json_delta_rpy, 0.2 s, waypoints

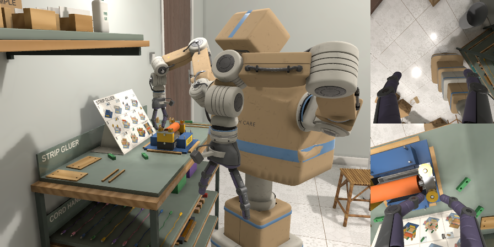R 32 -620 947, 0 0 -100, 94 34 0, 31, tips 0 -24 145, 0 24 146. L 391 219 995, 0 0 -100, 0 -100 0, 126, tips 0 75 146, 0 -74 147. Base. Camera 876 728 1354, -58 -78 -24, -80 60 -1

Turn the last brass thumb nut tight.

{"right": {"position": {"x": 0.2, "y": 0.3, "z": -0.1}, "rotation": {"roll": -0.1, "pitch": -0.3, "yaw": 28.4}, "thumb": {"thumb_x": 0.0, "thumb_y": -0.3, "thumb_z": 0.0}, "index": {"index_x": 0.0, "index_y": 0.4, "index_z": 0.0}}, "left": {"position": {"x": -0.1, "y": -0.1, "z": 0.1}}, "base": {"forward": 0.2, "left": 0.1, "turn_left": 0.0}}
